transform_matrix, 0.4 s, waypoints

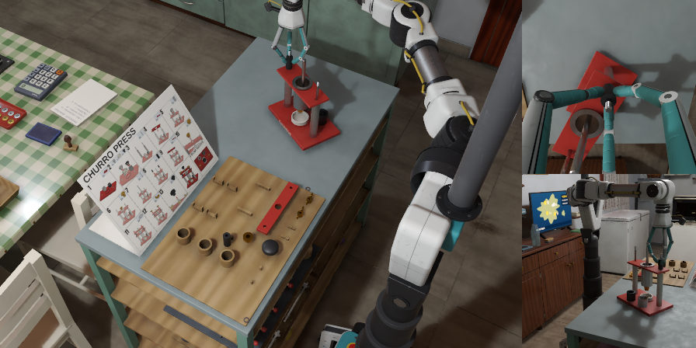R 627 -531 227, 1 0 -100, -50 -86 0, 16, tips 0 -14 199, 12 7 199, -13 8 199. Base. Camera -22 767 1461, 31 -54 -78, -87 -50 0
matrix: 0.864 -0.503 0.012 0.627 -0.503 -0.864 -0.004 -0.531 0.012 -0.002 -1.000 0.227; gripper: 0.016; thumb: 0.000 -0.014 0.199; index: 0.012 0.007 0.199; middle: -0.013 0.008 0.199
base: 0.000 0.000 0.000

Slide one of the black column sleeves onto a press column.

matrix: 0.864 -0.504 0.013 0.627 -0.504 -0.864 -0.004 -0.531 0.013 -0.003 -1.000 0.224; gripper: 0.001; thumb: 0.000 -0.004 0.196; index: 0.001 -0.002 0.195; middle: -0.003 0.001 0.195
